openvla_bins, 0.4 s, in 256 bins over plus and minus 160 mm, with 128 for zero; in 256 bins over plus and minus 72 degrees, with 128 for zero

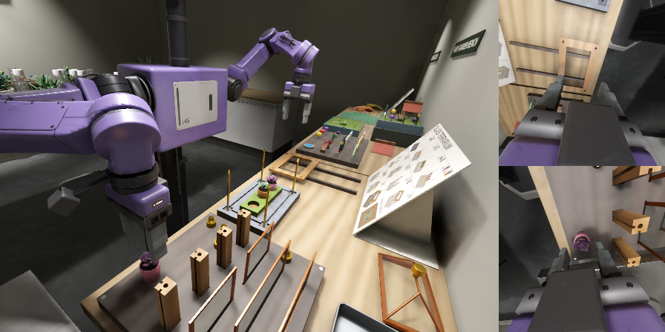R -181 137 392, -6 90 43, 85 28 -45, 52. L 171 -180 831, -7 90 43, -85 -28 45, 67. Base. Camera 392, 7 -90 -43

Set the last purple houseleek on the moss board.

127 141 134 128 128 128 141 128 128 128 128 128 128 182 128 128 128
